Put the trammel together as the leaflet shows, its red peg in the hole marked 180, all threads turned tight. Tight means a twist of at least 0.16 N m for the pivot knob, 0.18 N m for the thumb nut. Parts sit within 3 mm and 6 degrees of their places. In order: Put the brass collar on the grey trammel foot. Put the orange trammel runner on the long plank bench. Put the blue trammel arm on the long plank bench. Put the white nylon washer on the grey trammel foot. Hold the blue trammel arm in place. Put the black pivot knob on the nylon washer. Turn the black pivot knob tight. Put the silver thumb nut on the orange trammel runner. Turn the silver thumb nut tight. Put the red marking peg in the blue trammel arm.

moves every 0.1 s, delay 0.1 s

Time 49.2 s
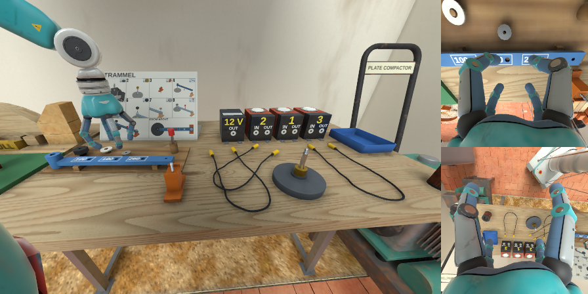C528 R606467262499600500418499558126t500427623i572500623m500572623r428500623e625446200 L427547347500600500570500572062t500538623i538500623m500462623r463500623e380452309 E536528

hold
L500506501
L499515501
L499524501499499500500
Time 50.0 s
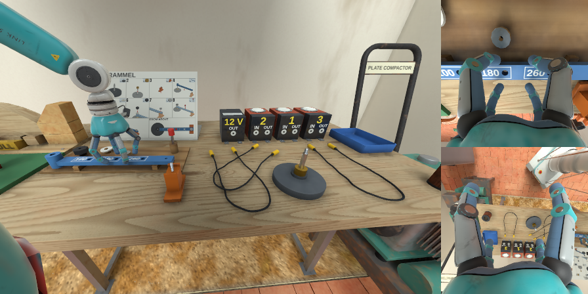C528 R606467262499600500418499558126t500427623i572500623m500572623r428500623e625446200 L427561348500600500569500572062t500538623i538500623m500462623r463500623e383458316 E536528

L499502499
hold
hold
Lt500496500i496500500m500503500r504500500
L500499500i495500500m500504500r505500500
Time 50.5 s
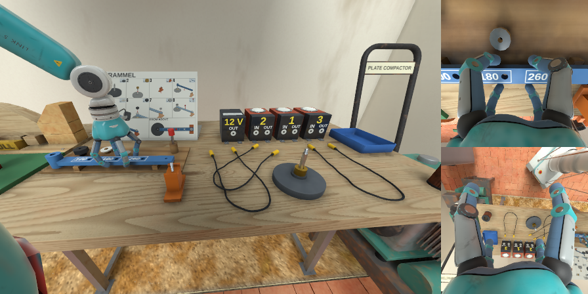C528 R606467262499600500418499558126t500427623i572500623m500572623r428500623e625446200 L427562347500600500569500572062t500538623i538500623m500462623r463500623e384458316 E536528

Lt500495500i495500500m500504500r505500500
Lt500495500i495500500m500504500r505500500
Lt500496500i495500500m500504500r505500500
Lt500496500i495500500m500504500r505500500
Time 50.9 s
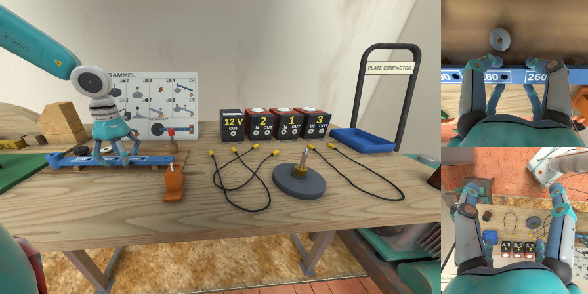C528 R606467262499600500418499558126t500427623i572500623m500572623r428500623e625446200 L427562348500600500569500572051t500531623i532500623m500467623r468500623e384458316 E536528

Lt500501500i495500500m500504500r499500500
Lt500499500i499500500m500500501r502500500
Lt500489496i484500494m500515495r517500494
Lt500478491i470500485m500529486r532500485
L500497499t500473486i462500477m500537478r539500477
L500488499r537500478
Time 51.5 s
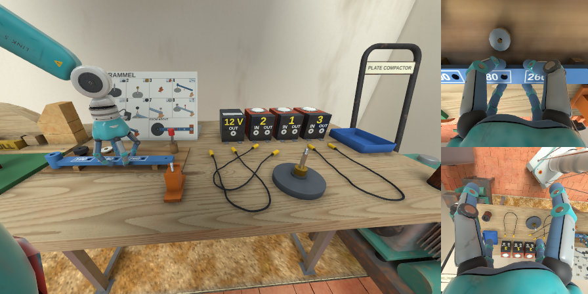C528 R606467262499600500418499558126t500427623i572500623m500572623r428500623e625446200 L427562347500600500569500572042t500527622i527500622m500472622r472500623e384458316 E536528

L500477499501501500500i464500478m500535480
L503462499501504501500
L507449498500509501500
L516444495500522501500
